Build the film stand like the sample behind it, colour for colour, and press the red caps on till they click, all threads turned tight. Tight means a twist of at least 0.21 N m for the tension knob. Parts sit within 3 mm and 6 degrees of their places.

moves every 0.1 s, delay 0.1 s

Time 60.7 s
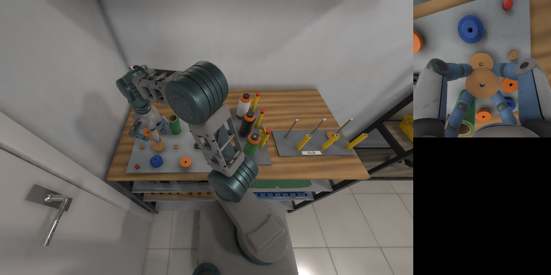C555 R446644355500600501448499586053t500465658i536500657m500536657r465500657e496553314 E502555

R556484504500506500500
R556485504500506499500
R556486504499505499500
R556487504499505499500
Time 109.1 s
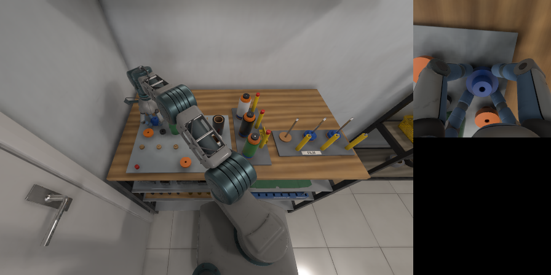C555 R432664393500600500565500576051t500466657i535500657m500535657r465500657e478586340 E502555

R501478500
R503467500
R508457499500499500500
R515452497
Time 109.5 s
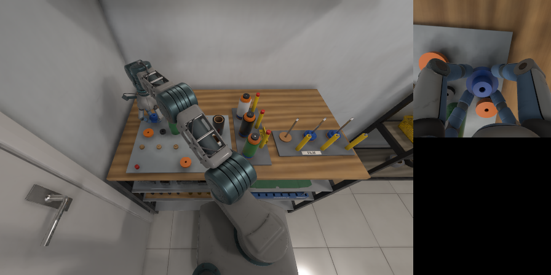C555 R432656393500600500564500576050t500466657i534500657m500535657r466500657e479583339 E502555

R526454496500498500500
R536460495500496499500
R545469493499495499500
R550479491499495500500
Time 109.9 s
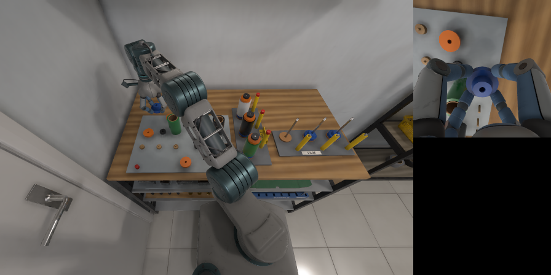C555 R442637392500600501562500579050t500466657i534500657m500535657r466500657e487570335 E502555

R553487491500494500500
R555491491500494500500
R554492491499494499500
R555492492499494499500
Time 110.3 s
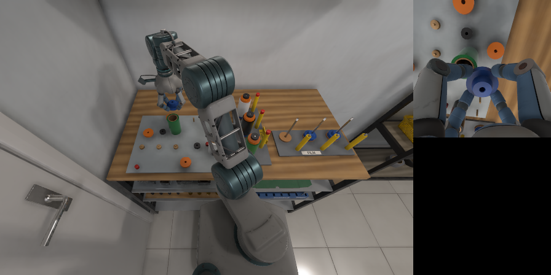C555 R461631389499600501556500583050t500466657i534500657m500535657r466500657e503557328 E502555

R555492492499494499500
R555492491499494499500
R555492491500494500500
R554492492500495500500
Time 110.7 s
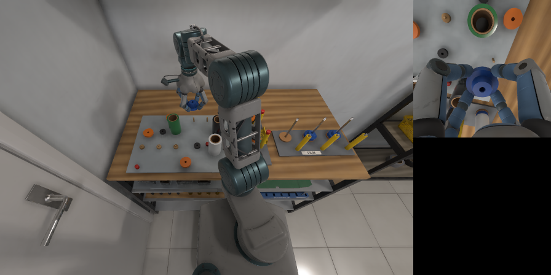C555 R487627385500600500547500588050t500466657i534500657m500535657r466500657e518550321 E502555

R555492492499495499500
R554493492499494499500
R554492491500494500500
R555492491500494500500
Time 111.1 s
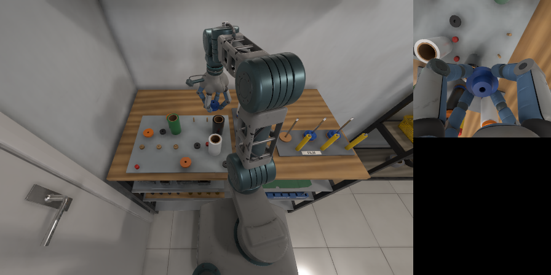C555 R510624382500600500539500592050t500466657i534500657m500535657r466500657e530547313 E502555

R555493491499494499500
R554494492499494499500
R554495492500495499500
R555497491500495500500
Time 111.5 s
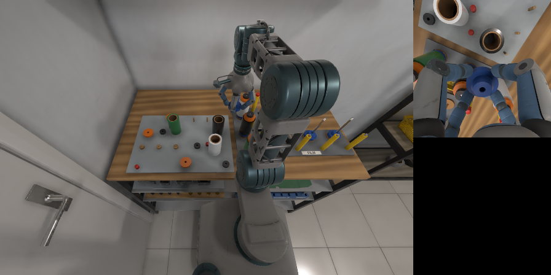C555 R533621378500600500531500595050t500466657i534500657m500535657r466500657e540546307 E502555

R555498491499494500500
R555499491499494499500
R555499492500494499500
R555499491500494500500
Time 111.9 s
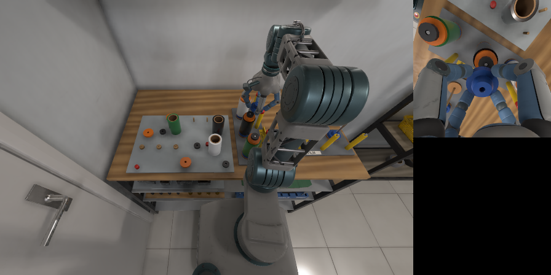C555 R554620375499600500524500597050t500466657i534500657m500535657r466500657e549546304 E502555

R555499491500495500500
R555500492500495499500
R552502492500495499500
R548505493500495499500
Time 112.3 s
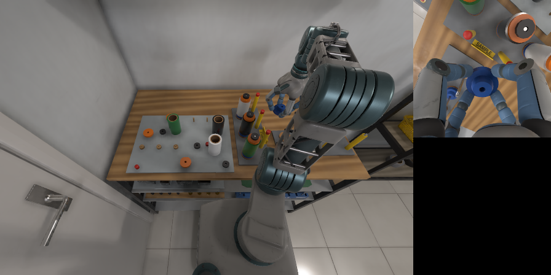C555 R580620372500600500515500599050t500466657i534500657m500535657r466500657e557546304 E502555

R539507494500496500500
R529509495500497500500
R517508497500498499500
R507504499
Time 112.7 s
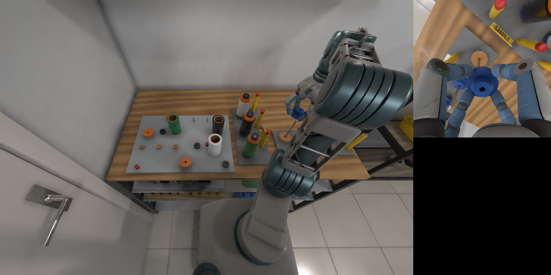C555 R597623369499600500508500600050t500466657i534500657m500535657r466500657e565546306 E502555

hold
hold
hold
hold
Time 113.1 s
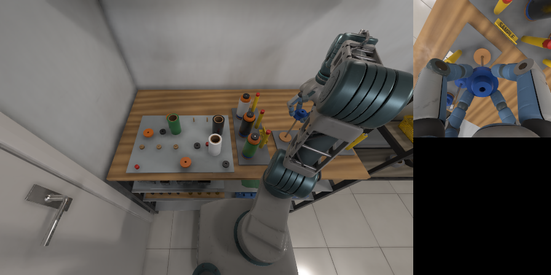C555 R599624369500600500507500600050t500466657i534500657m500535657r466500657e566546306 E502555

R499500500
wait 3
R500503499
R500506499
R500510499
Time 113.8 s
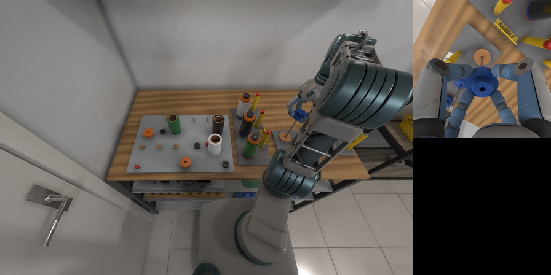C555 R599624369500600500508500600050t500466657i534500657m500535657r466500657e566546306 E502555

R500514499
R500520500
R500525500
R500533500
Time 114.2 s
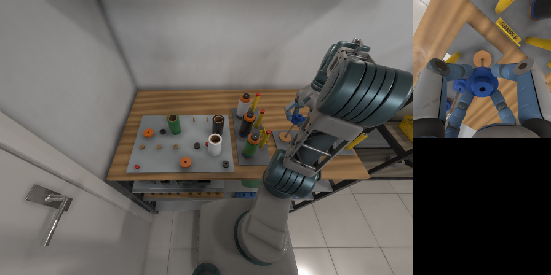C555 R599630369500600500508500600050t500466657i534500657m500535657r466500657e566547307 E502555

R500538500
R500538500
R500534500
R499527500
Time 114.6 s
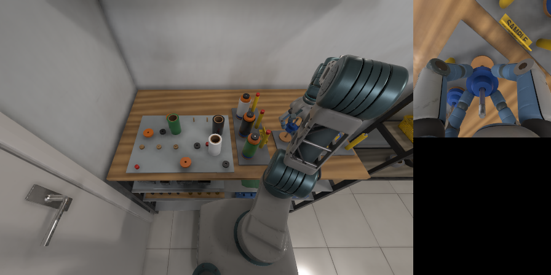C555 R599647369500600500508500600050t500466657i534500657m500535657r466500657e569548312 E502555

R499519500
R500509500
R500503499
Rt500510497i482501493m501481492
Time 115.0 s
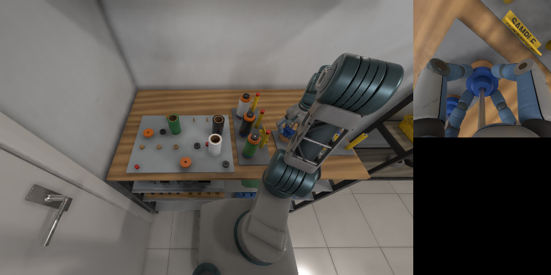C555 R599654369500600500508500600050t500466657i534500657m500535657r466500657e571549316 E502555

hold
hold
R500499500500501500500t500505499i491500497m500490497r509500497
R500499500500502500500t500501500i501500500m500500501r501500500
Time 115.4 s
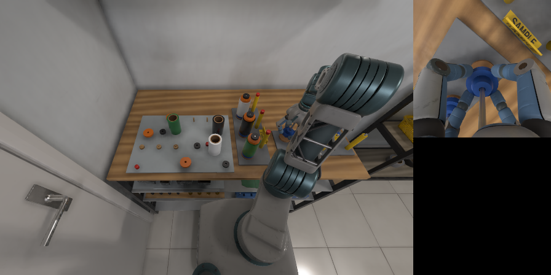C555 R599654368500600500508500600050t500466657i534500657m500534657r466500657e571549316 E502555

Rt500498500i502500500m500502500r498500500
R500498500t500496500i504500500m500504500r496500500
R498491500500499500500t500489500i510500500m500511499r489500500
R496481500500498500500t500487500i513500500m500514500r486500500
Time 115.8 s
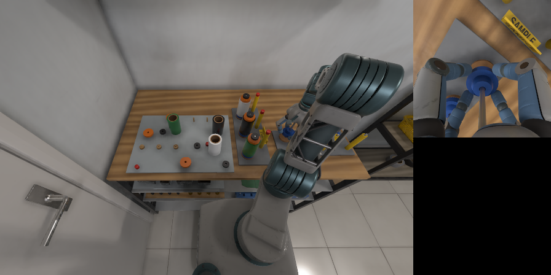C555 R599654368500600500509500600056t500463657i537500657m500538658r462500657e570549315 E502555

R494469499500498500500m500510500r490500500
R493460498500498500500i506500500
R492453498
R489449498500499501500e491497480
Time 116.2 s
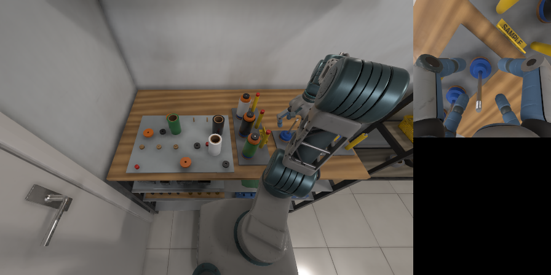C555 R596640368500600500506500600079t500451657i549500657m500549657r451500657e567547309 E502555

R483450497499498501500e490497480
R476455494499497500500
R463470492499495500500
R451486491500494500500
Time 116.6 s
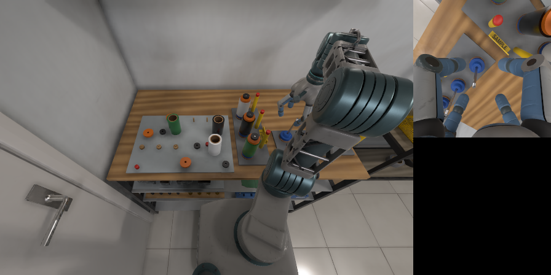C555 R588620366500600501503499600079t500451657i549500657m500549657r451500657e561546301 E502555

R447497490500494501500
R446501489499494501500
R446503489499494500500
R446504489499493500500
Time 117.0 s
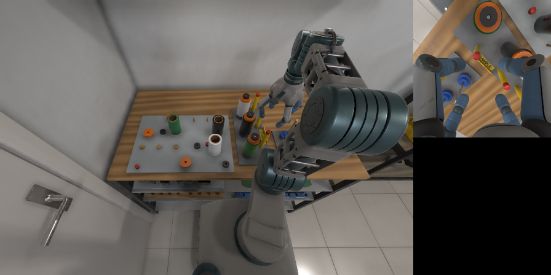C555 R566619362500600500494500600079t500451657i549500657m500549657r451500657e553547292 E502555

R446504489500493501500
R447506489500494501500
R448510489500494501500
R448514489499494501500
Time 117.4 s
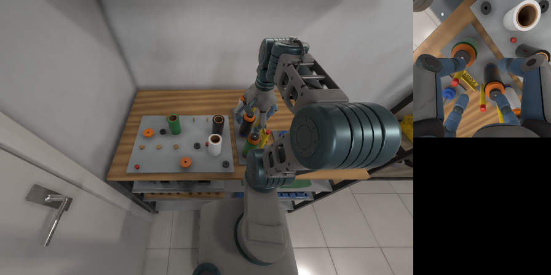C555 R546620357501600501486499599079t500451657i549500657m500549657r451500657e548548285 E502555

R450518490499494501500
R452522490500494501500
R455522491500494501500
R460519492500495500500
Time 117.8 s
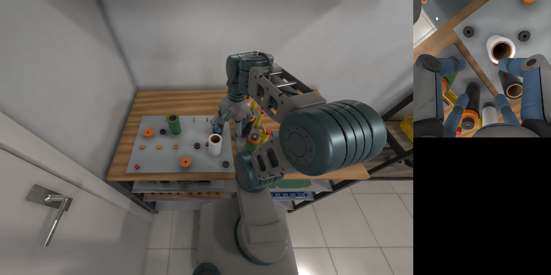C555 R522629352500600500476500597079t500451657i549500657m500549657r451500657e544548285 E502555

R469515494500496500500
R478511495500497501500
R489506497
hold
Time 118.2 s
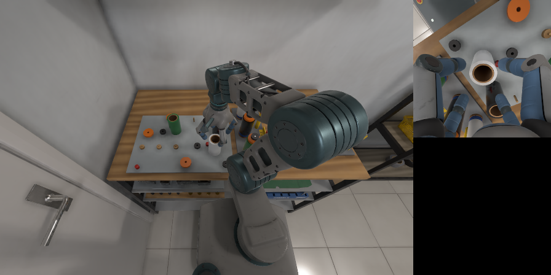C555 R510635349500600500471500596079t500451657i549500657m500549657r451500657e540548288 E502555

hold
hold
hold
hold
hold
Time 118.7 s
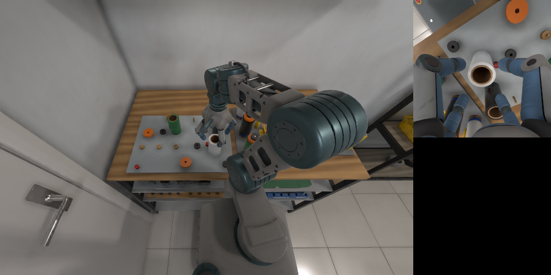C555 R510635349500600500471500596079t500451657i549500657m500549657r451500657e540548288 E502555

hold
R501518500t500505500i495500500m500495500r505500500
R501536499
R500541499m500495500r505500500
R500534499t500504500i495500500m500495500r505500500
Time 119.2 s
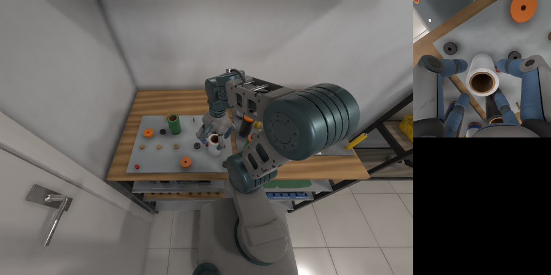C555 R510645349500600500471500596072t500455657i546500657m500545658r455500657e539547291 E502555

R500525500t500504500i495500500m500495500r505500500
R500516500t500504500i495500500m500495500r505500500
R500508500t500504500i495500500m500495500r505500500
R500503500t500504500i495500500m500495500r505500500
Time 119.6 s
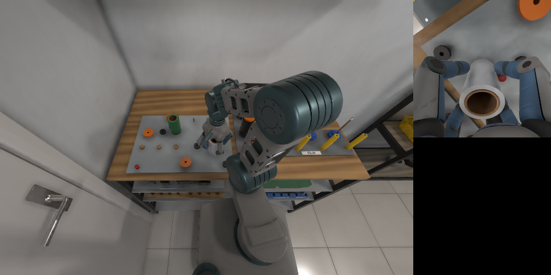C555 R510654349500600500471500596063t500459657i541500657m500541657r459500657e535546297 E502555

Rt500504500i495500500m500495500r505500500
Rt500504500i495500500m500495500r505500500
Rt500501500i501500500m500500499r499500500
Rt500504499i493500498m500493498r507500498
Rt500508497i486500495m500485495r515500495
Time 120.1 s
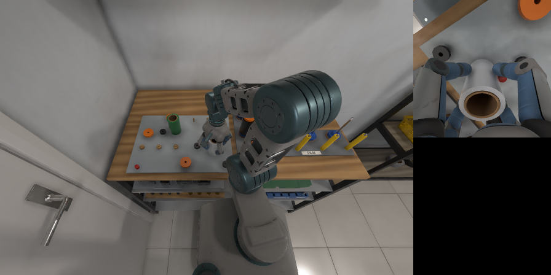C555 R510655349500600500471500596056t500463657i538500658m500537658r463500658e535546298 E502555

R501496500t500512496i480500493m500480493r520500493
R502489500
R505479500
R509468501
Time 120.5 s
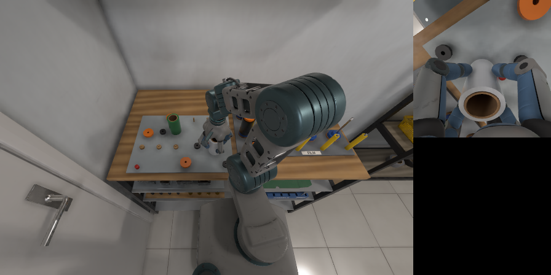C555 R510652349500600500471500596052t500464657i536500657m500535657r464500657e536546296 E502555

R515460502500501500500
R522456503500502500500
R527454504
R530453505500502499500
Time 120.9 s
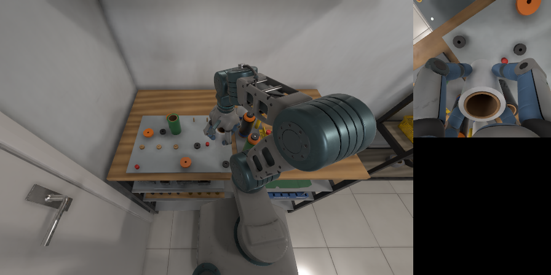C555 R518635350499600501473499596052t500464657i536500657m500535657r464500657e542548287 E502555

R531454505
R532455504499502500500
R536460505499502500500
R542468506499502500500
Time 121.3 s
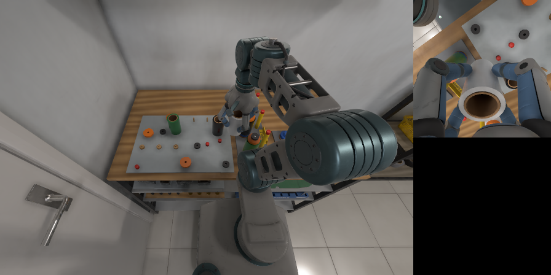C555 R531616352499600500475499597052t500464657i536500657m500535657r464500657e546549282 E502555

R548479507500503499500
R553490507500503499500
R554498507500503500500
R554501508500503500500
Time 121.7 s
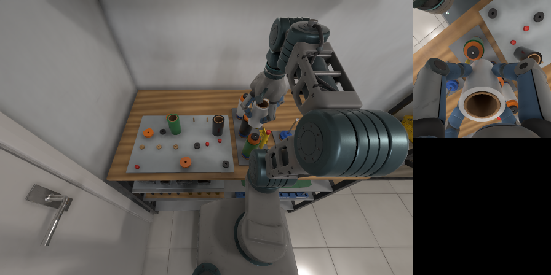C555 R551608355500600500478500598052t500464657i536500657m500535657r464500657e549549283 E502555

R554501508500503500500
R554500507500503499500
R555501507500503499500
R554501508500503499500
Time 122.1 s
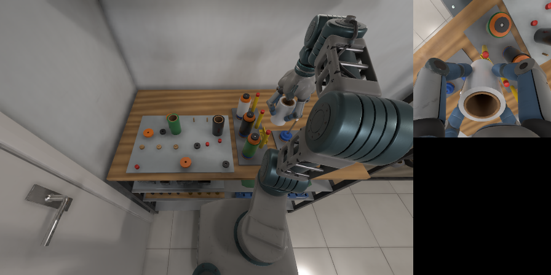C555 R574609358500600500482500598052t500464657i536500657m500535657r464500657e554547288 E502555

R554501508501503500500
R554501508501503500500
R555501507500504499500
R554501507500504499500
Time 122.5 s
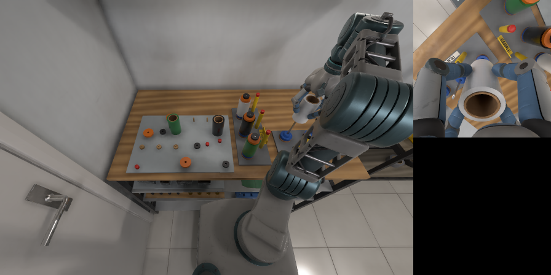C555 R597609362499600500487500599052t500464657i535500657m500535657r464500657e563546297 E502555

R553501508500503499500
R554501507501503499500
R554501508501503499500
R554501508501503499500
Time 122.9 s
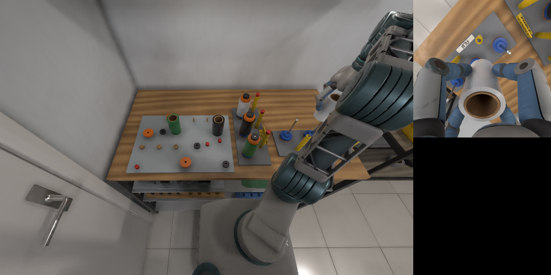C555 R620610365500600500492500600052t500464657i535500657m500535657r464500657e576547306 E502555

R554501508500503500500
R554501508500503500500
R552503507501503499500
R547506506501503499500
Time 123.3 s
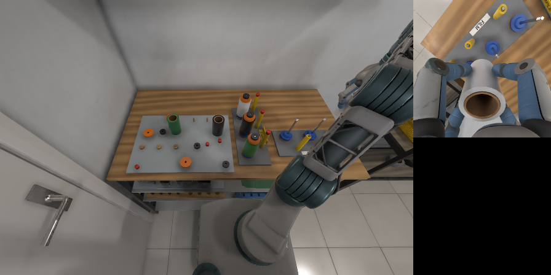C555 R640610368499600499495501600052t500464657i535500657m500535657r464500657e592554316 E502555

R538508505
R528510505
R517507503501501499500
R507503501
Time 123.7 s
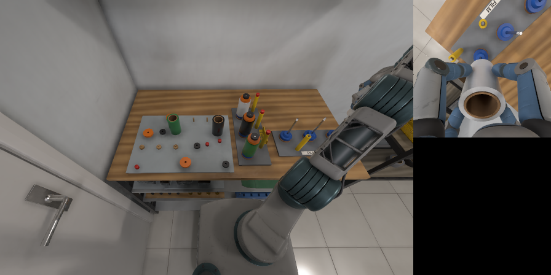C555 R658614370499600500498500600052t500464657i535500657m500535657r464500657e606565322 E502555

hold
hold
hold
R500499500
R500500500
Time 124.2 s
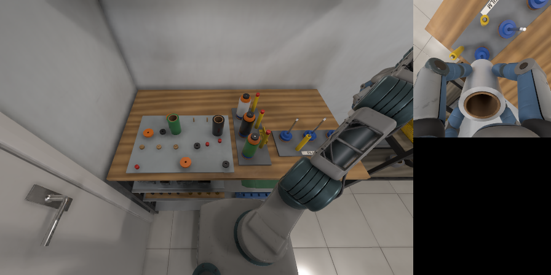C555 R659615370500600500499500600052t500464657i535500657m500535657r464500657e607566323 E502555

R500507500
R500516500
R500526500
R500534500
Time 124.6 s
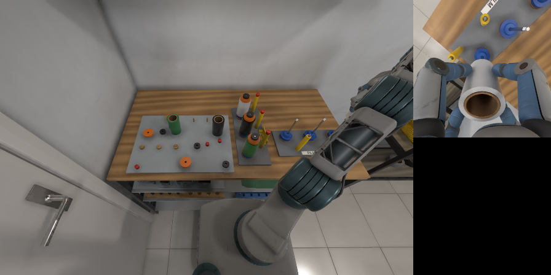C555 R659619371500600500499500600052t500464657i535500657m500535657r464500657e606565322 E502555

R499539500
R499540500500500500500
R499538500t500510497r519501493
R500534500
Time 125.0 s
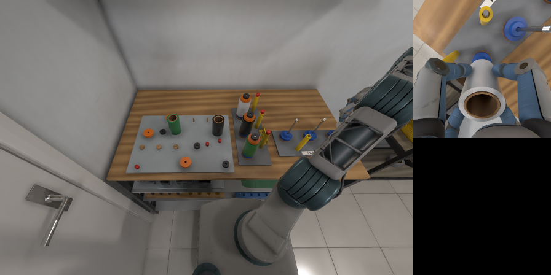C555 R659634371500600500499500600052t500464657i535500657m500535657r464500657e606564322 E502555

R500527500
R500519500
R500512500
R500508499
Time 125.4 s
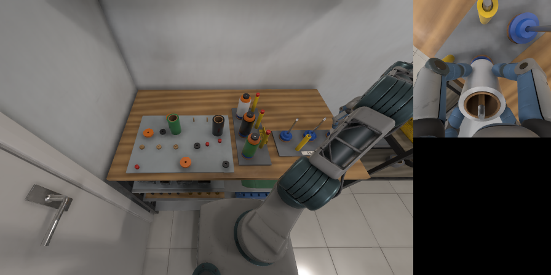C555 R659646371500600500499500600052t500464657i536500657m500535657r464500657e607566323 E502555

hold
hold
hold
R500500501500501500500t500507498i486501496m500486496r515501495
R500500500500502500500t500503500i495500499m500495499r505500499
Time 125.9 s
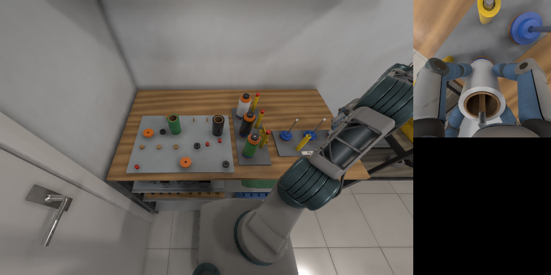C555 R659648371500600500499500600052t500464657i536500657m500535657r464500657e607566323 E502555

R500499500t500499500i501500500m500501500r499500500
R500498500t500497500i503500500m500503500r497500500
R500491500500499500500t500495500i505500500m500505500r495500500
R500481500500498500500t500487500i513500500m500513500r486500500
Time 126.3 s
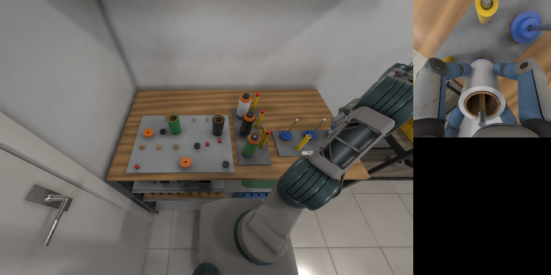C555 R659648371500600500500500600056t500462657i538500658m500537658r462500658e607566323 E502555

R500469500t500490500i511500500m500511500r489500500
R500460500
R497453500
R491451500
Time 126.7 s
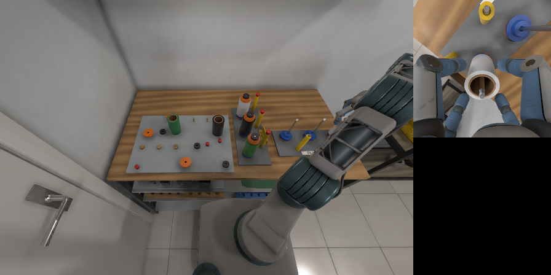C555 R659636371500600500499500600078t500451657i549500658m500548658r451500658e606564322 E502555

R476459502500501500500
R461472503
R451485503499502501500
R447494502499503501500
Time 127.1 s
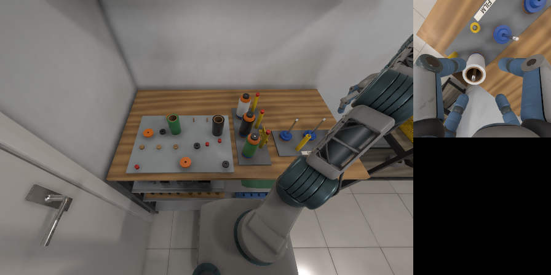C555 R650619371501600501500499600079t500451657i549500658m500549658r450500658e598559320 E502555

R446500503
R445500503500502500500
R446500503500502500500
R446500503500502501500e472491487
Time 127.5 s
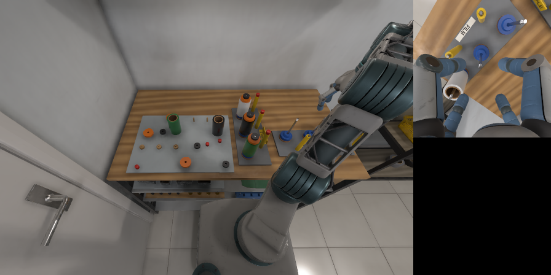C555 R630618372500600500503500600079t500451657i549500658m500549658r450500658e583551315 E502555

R446500504500502501500
R447500503499502501500
R446500503499502501500
R445500503500502500500
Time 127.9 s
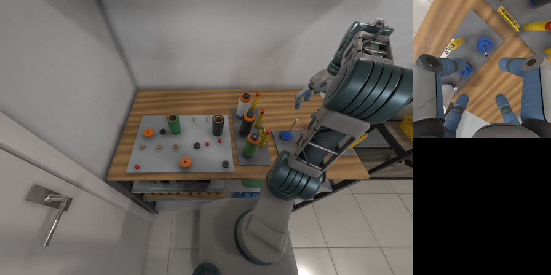C555 R604618373500600500506500600079t500451657i550500658m500549658r450500658e570547310 E502555

R446500503500502500500
R446500503500502501500
R446501503499503501500
R446500503
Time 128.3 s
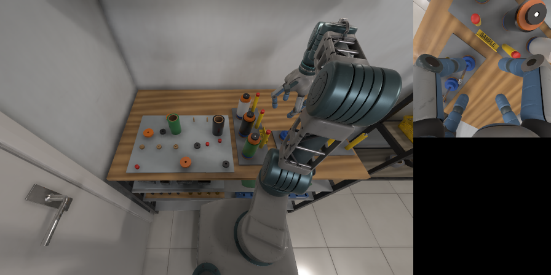C555 R584618374501600500509499600079t500451657i550500658m500549658r450500658e560546306 E502555

R446500503500502501500
R447500503500502501500
R447500503500502500500
R446500504500502500500
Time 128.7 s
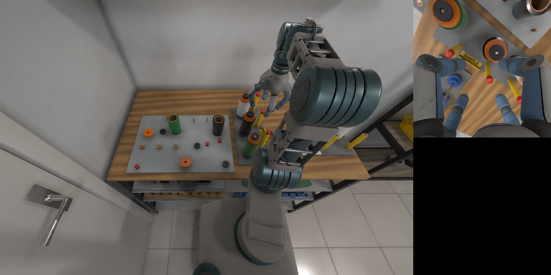C555 R558618375500600500513500599079t500451657i550500658m500549658r450500658e551546304 E502555

R445501503500502501500
R447504503500502501500
R449512503500502500500
R453520503500502500500
